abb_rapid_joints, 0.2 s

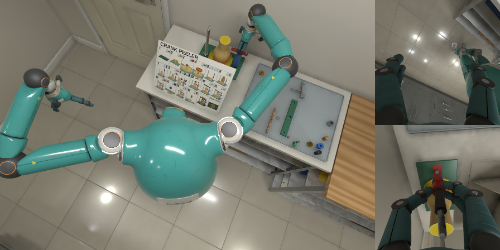R joints 108 76 -100 71 -66 85 45, 533 -413 182, 0 4 -100, -85 52 2, 18, tips 0 -18 145, 12 17 146, -12 18 146. L joints 104 127 -70 127 -60 104 -63, 232 430 278, 0 0 -100, 0 -100 0, 126, tips 0 75 145, 12 -74 147, -12 -74 147. Torso joints 477. Base. Camera -175 -42 1131, 30 -3 -95, -10 -100 0
T_ROB_R: MoveAbsJ [108.2,75.7,-100.3,70.9,-66.2,84.5,45.2], vmax, fine, tool0;
T_ROB_R: g_MoveTo 17.9;
T_ROB_R: Set_thumb [0.0,-17.6,144.8];
T_ROB_R: Set_index [11.5,17.2,146.1];
T_ROB_R: Set_middle [-11.5,17.6,146.5];
T_ROB_L: MoveAbsJ [104.5,127.1,-70.3,127.1,-59.8,103.5,-63.0], vmax, fine, tool0;
T_ROB_L: g_MoveTo 126.1;
T_ROB_L: Set_thumb [0.0,75.1,145.4];
T_ROB_L: Set_index [11.5,-74.0,146.6];
T_ROB_L: Set_middle [-11.5,-74.0,146.6];
Set_torso [477.3];
Set_base [0.0,0.0,0.0];

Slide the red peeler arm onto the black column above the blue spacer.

T_ROB_R: MoveAbsJ [108.1,75.5,-100.2,70.6,-66.1,84.8,44.7], vmax, fine, tool0;
T_ROB_R: g_MoveTo 2.9;
T_ROB_R: Set_thumb [0.0,1.9,136.3];
T_ROB_R: Set_index [11.5,1.5,140.2];
T_ROB_R: Set_middle [-11.5,-0.3,139.5];
Set_base [0.0,0.1,0.0];
